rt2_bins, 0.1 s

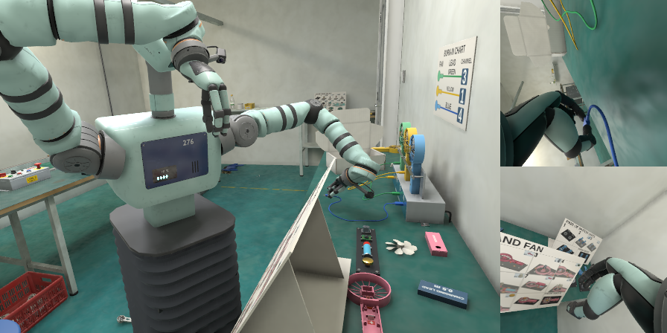R 433 -52 413, -1 -1 -100, 99 -15 -1, 35, tips 12 15 104, 18 63 106, 4 63 105. L 175 542 49, -52 -50 -69, 69 -73 0, 3, tips 14 -28 91, 16 -48 92, 6 -38 53. Base. Camera 890 -308 485, -79 56 -27, 59 80 -7

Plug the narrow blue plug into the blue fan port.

0 128 128 128 128 128 128 143 128 128 128 128 128 128 128 128 128 128 128 128 128 128 128 254 128 128 128 128 128 128 128 128 128 137 131 134
